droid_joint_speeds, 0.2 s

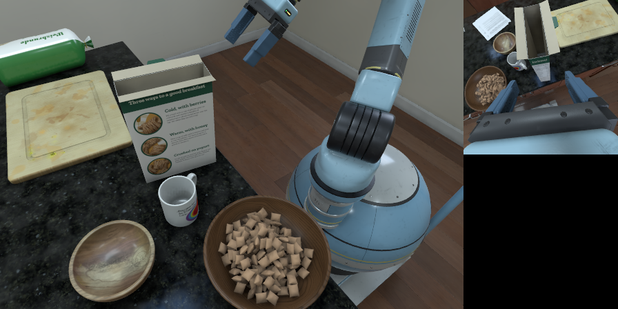R joints -29 -58 -31 137 -42 56 -157, 400 -202 1215, 67 -13 -73, -20 -98 0, 94. Camera 754 281 1534, -38 -55 -74, -83 56 1

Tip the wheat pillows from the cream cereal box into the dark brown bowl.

done
